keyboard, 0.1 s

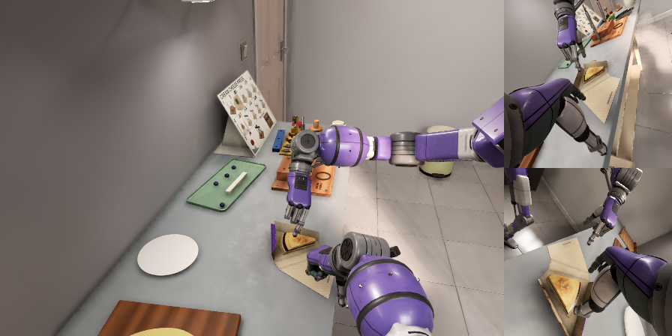R 98 623 822, -24 97 0, -2 0 -100, 49, tips 15 3 124, 15 90 126, 6 43 74, -10 40 66. L 150 646 617, -2 100 5, 45 5 -89, 67, tips 18 9 124, 15 -104 124, 6 -43 74, -10 -40 66. Base. Camera 703, -2 48 88, 100 3 0

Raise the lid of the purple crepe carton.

R> f1 w1 k1 e3 l1 z8 L> d1 f1 w1 x17 thumb 0 -3 -2 index 0 4 0
